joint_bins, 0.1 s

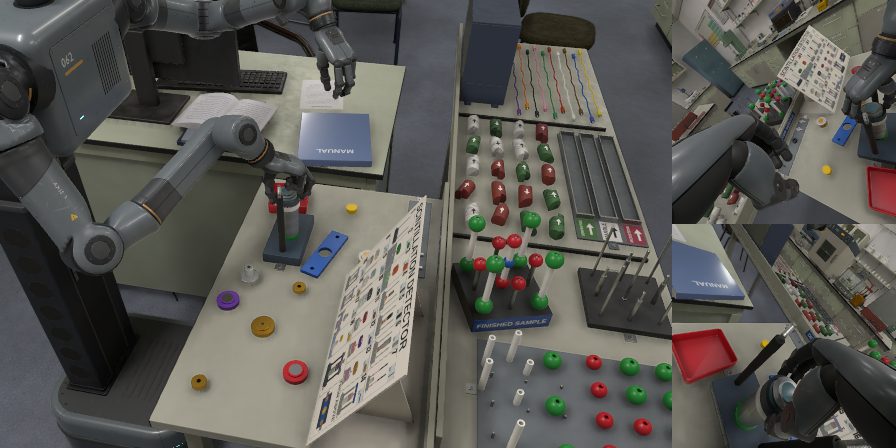R joints 24 15 -54 109 9 -77 32, 483 75 147, 1 -2 -100, 83 56 -1, 49, tips 16 12 123, 26 78 125, 6 78 125, -14 43 56. L joints 17 61 -3 118 76 -78 -6, 546 292 309, 0 0 -100, -76 65 0, 24, tips 17 -26 123, 25 -67 124, 6 -67 125, -13 -40 67. Torso joints 754. Base. Camera 769 -923 958, -13 74 -66, 98 18 2

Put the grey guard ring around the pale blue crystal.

128 128 128 128 128 128 128 134 128 126 128 128 129 128 128 129 128 128 128 128 128 128 128 128 128 128 128 64 128 128 128 128 128 128 128 128 128 128 128 128 128 128 128 128
